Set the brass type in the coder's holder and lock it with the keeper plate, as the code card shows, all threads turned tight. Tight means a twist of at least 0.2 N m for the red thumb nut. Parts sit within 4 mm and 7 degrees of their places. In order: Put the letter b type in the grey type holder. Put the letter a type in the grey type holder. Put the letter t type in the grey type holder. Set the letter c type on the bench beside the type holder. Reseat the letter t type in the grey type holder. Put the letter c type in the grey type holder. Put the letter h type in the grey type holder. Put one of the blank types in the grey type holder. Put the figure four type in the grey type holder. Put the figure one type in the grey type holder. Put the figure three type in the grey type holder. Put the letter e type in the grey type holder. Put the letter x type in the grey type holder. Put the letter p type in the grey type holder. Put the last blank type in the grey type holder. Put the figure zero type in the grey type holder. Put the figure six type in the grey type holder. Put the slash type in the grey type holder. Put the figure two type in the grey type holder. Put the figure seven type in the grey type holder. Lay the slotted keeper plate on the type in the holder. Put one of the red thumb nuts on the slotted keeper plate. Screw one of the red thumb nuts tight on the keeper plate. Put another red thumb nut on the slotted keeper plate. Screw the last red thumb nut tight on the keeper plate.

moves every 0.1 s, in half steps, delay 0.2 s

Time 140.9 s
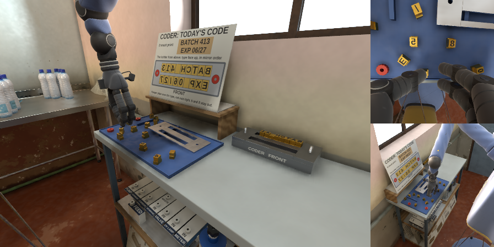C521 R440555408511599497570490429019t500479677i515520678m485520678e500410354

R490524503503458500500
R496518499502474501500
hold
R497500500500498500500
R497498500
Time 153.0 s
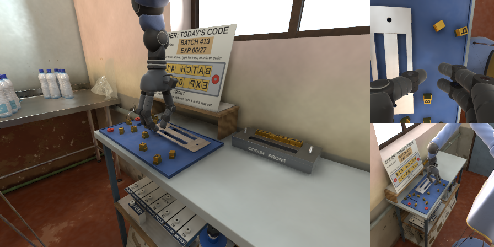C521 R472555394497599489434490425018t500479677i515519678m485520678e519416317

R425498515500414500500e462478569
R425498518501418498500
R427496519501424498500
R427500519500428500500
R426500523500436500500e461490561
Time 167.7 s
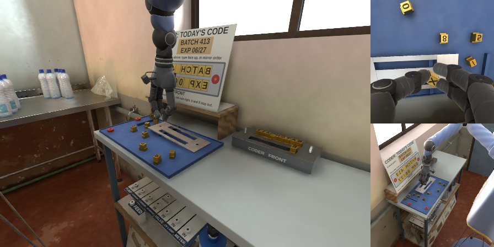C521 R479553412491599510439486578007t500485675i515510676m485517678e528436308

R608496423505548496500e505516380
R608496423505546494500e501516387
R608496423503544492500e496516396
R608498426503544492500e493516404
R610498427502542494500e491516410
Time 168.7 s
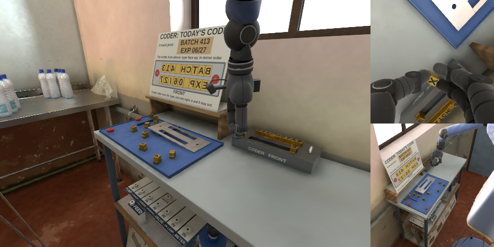C521 R540553373511598518512480597007t500485675i515510676m485517678e529443252

R593502508498508496500t500505499m500491497
R572506523500504497500
R542518521
R514526508
R500516503t500506498i500499500m500490497
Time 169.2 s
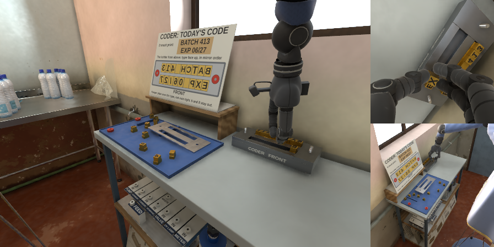C521 R567555369515597517525480595007t500484676i515510676m485517678e529445253

hold
hold
R496498502
hold
hold
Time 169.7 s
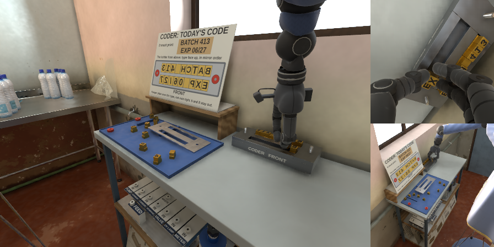C521 R569559370516597517525480595007t500484676i515510676m485517678e530447254

R500498497502498501500
R504502495
R504504495502500501500
R501504498
R497502500
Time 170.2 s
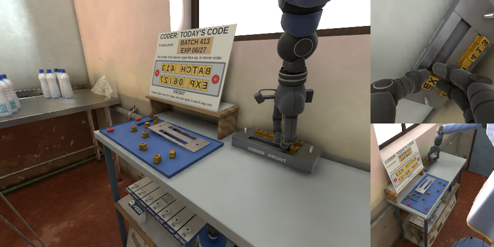C521 R570560370515597517525479595006t500484676i515509676m485517678e530448253

R496500499
R497498500496500502500e503494517
R500500503491500509500
R502504504489500512500
R503504502489502512500
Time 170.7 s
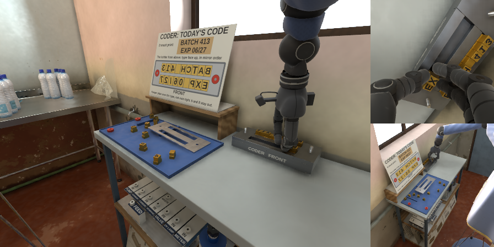C521 R570561369514598517525480595006t500485676i515509676m485517678e530448254

R503504502489504509500t500506498i500499500m500489496
R503504502493504507500
R500504503495502504500
R500502500
hold
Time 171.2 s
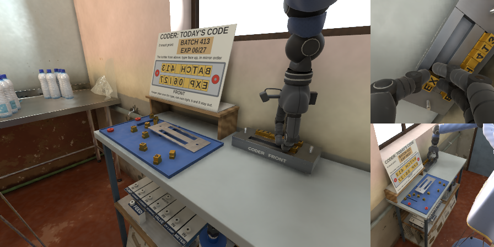C521 R571562370506600508528491595006t500485676i515509676m485517678e531446265

hold
Rt500503499m500494498
Rt500501500m500499500
Rt500498500i500502500m500502500
Rt500497500i500503500m500502500
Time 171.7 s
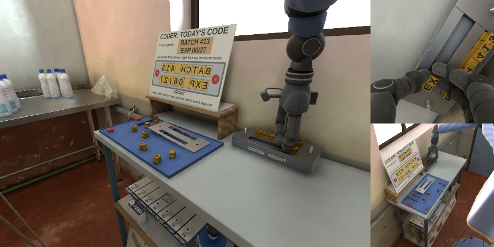C521 R571562370504600507529492595006t500485676i515509676m485517679e531446266

R497502500t500495500i500505500m500503499
hold
Rt500495501
Rm500500501
R497488498500498500500t500495502m500499500
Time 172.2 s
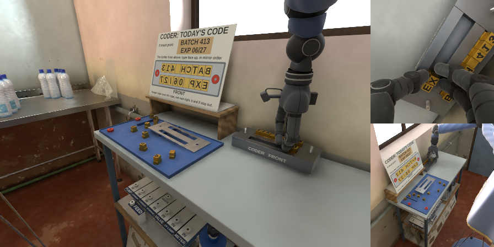C521 R571562370504600507529492595011t500483675i515513676m485521678e531446266

R494468498500496500500t500494502m500499500
R478458499500482500500t500497501i500502501
R451464499500462500500t500499500i500504501e495478484
R430478498500444500500t500501500i500505502m500499500
R415488498502434501500
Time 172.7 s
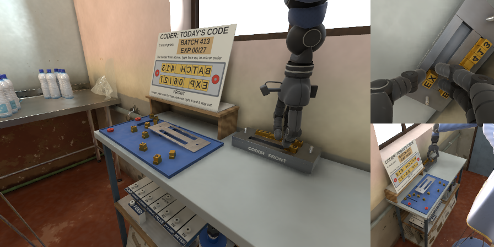C521 R570557370504600507523492597017t500478677i515514676m485521678e531444265

R409498496500428503500i500503501
R408498497498422503500e497490493
R407498499498416503500e498484503
R404498499498414503500e499484509
R405498498498410503500e499486514
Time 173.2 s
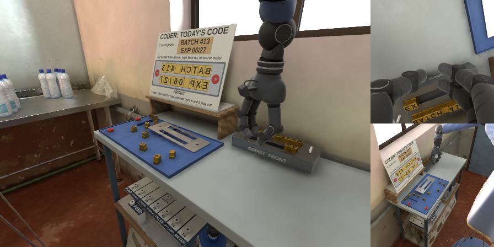C521 R546555369498600508457492590018t500479677i515519678m485520678e529440259

R407498499498406503500e500484520
R407498499496404502500e500482530
R407498499496404502500e500478537
R407498499496404502500e500478544
R404498499496404502500e499478549
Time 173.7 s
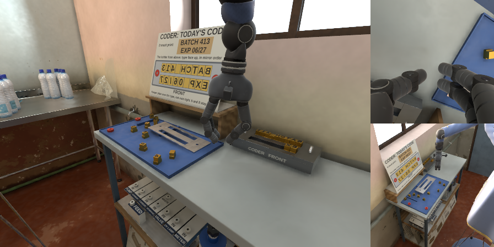C521 R524555368492600502407492535018t500479677i515519678m485520678e529434264

R404498499496406499500e498478553
R405498498496408499500e498478553
R408496497496410499500e497478555
R412498498497412500500e494478555
R421500500497416500500e494482555
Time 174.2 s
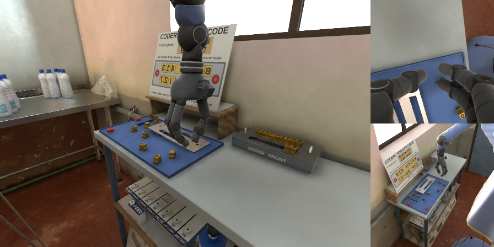C521 R497555367496600492418492444018t500479677i515519678m485520678e528427277

R431502499498422499500e493488554
R442510498498428499500e495494544
R457520498498432499500
R471524499498444499500
R484524498500458500500
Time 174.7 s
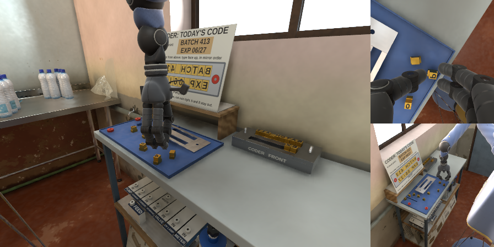C521 R480557366504599490476491403018t500479677i515519678m485520678e526422292

R493518500500476500500
R497508500500490500500
hold
hold
R500506500501502498500
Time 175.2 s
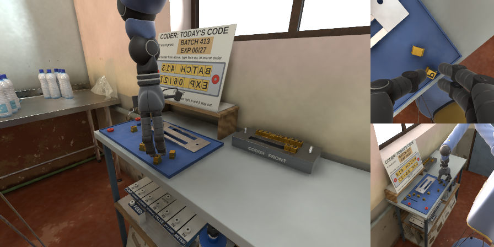C521 R477562366507599491504490401018t500479677i515519678m485520678e526425298

R502518501
R502522501
R499520502e504514505
R497514500
R497508500t500504500i500497500m500495499
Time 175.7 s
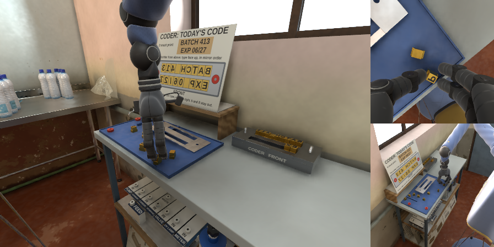C521 R478565366507599491503491400018t500479677i515519678m485520678e527427299

Rt500505500i500496500m500494499
Rt500505500m500494500
Rt500501500i500496500m500501500
Rt500503499i500499500m500498499
Rt500506497i500498499m500495498
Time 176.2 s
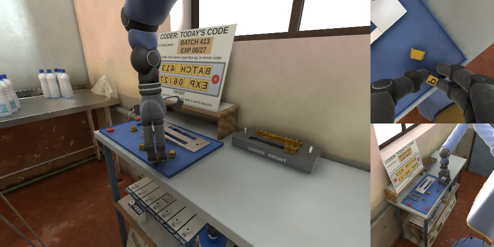C521 R478568366508599491503491400012t500482677i515516678m485517679e527428300

R497494500t500508496i500496498m500492497
R496474499
R498454499500504500500t500507498m500491497
R510440500500520500500
R523442502499540502500
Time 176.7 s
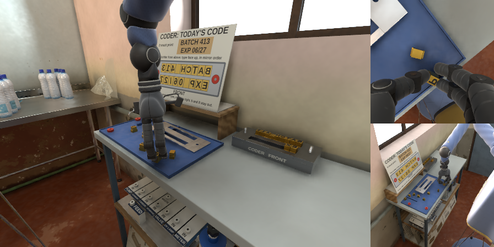C521 R478564366508599491503491400007t500485675i515512676m485517678e527427299

R548452505498554503500i500499500e498482452
R567470507498562506500e500496448
R579484508499570504500
R581492507499574504500
R582496506501578506500
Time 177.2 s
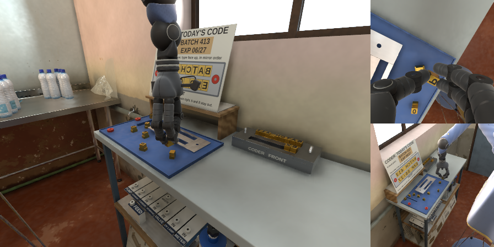C521 R490553367500599489460490409007t500485676i515511676m485517678e526421288

R582496506502582504500e507530446
R581496504502586504500e505528449
R579496503502588504500e505532449
R579496503505590504500e505538439
R581496504506590502500i500499500m500490497e504538441
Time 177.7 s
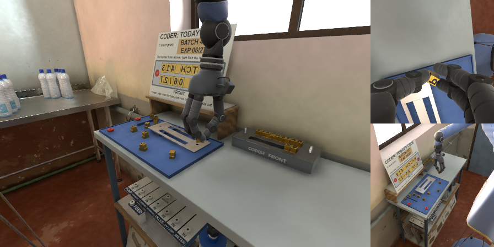C521 R510553369489599493413487453007t500485676i515510676m485517678e528428274

R579496503506592502500e501538444
R579498503506592502500e500538448
R578496505506590499500e500536453
R578494505507590497500e498530459
R576498504507588497500e497526466
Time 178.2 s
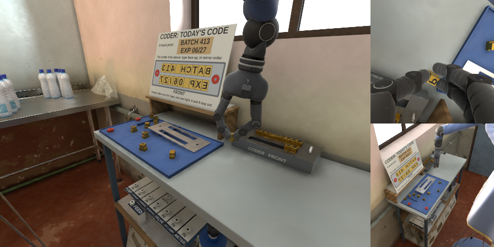C521 R534553371486599509410483541006t500485676i515510676m485517678e529437260

R574496504507586497500
R570494506505582496500
R562496506505578496500t500507498m500489496
R557498507505574494500e503516500
R548500505502570494500e504512508
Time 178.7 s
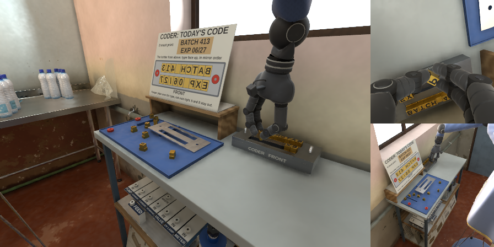C521 R555553372500598520466481592006t500485676i515510676m485517678e529443253

R538506505502564494500e505510516
R528514506502554494500e506512519
R512522504501536496500
R502524501501518498500
R497514500501506498500
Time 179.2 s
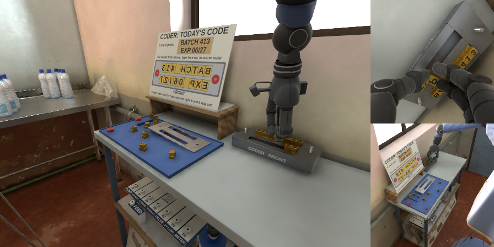C521 R567556373514597517521480596006t500485677i515510676m485517678e530446255

R497502500
hold
hold
hold
R500498497
R502502494
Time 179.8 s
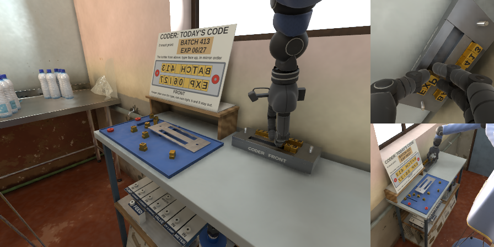C521 R567559373516597517525479594006t500485677i515510676m485517678e530448256

R502504494502500501500
R500504497
R497502498
R494500498
R496500499495500504500
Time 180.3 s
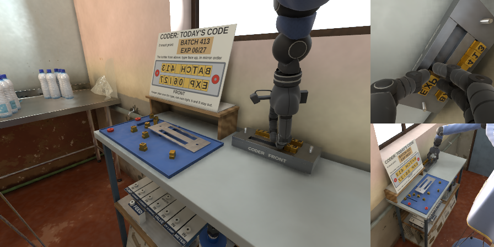C521 R567560372515597518526479594006t500485677i515510676m485517678e530449255

R499500502491500509500
R502504504487502511500
R502504504487504511500
R503502502490504510500
R503502502493502507500
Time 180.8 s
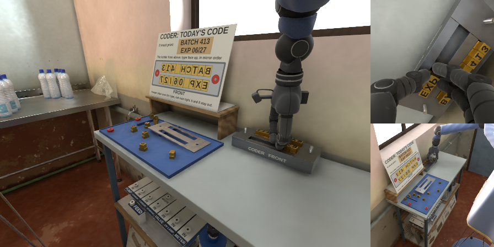C521 R568562372509599511527486595006t500485676i515509676m485518679e531448260

R502502501495502504500
hold
hold
Rt500504499m500491497
Rt500501499m500497499
